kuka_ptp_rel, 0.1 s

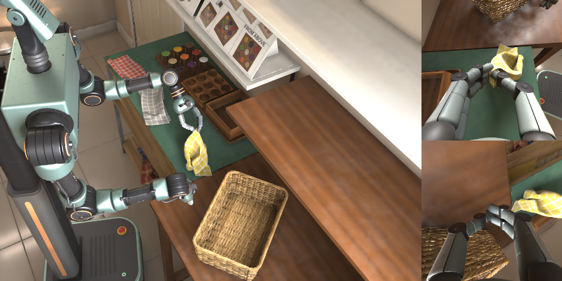R joints -1 -4 103 21 -88 -92, 468 -117 81, 24 43 -87, -10 90 41, 0, tips 0 -6 144, 12 2 146, -12 5 146. L joints 6 12 96 50 -77 16, 532 163 128, 35 -61 -71, -93 -33 -18, 0, tips 0 6 146, 12 -5 147, -12 -5 147. Torso joints 800. Base. Camera 346 -1053 1484, 13 64 -76, 98 -17 3

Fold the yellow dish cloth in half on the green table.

L: PTP_REL {A1 -0.21, A2 0.54, A3 -0.50, A4 -0.32, A5 0.03, A6 -0.30}
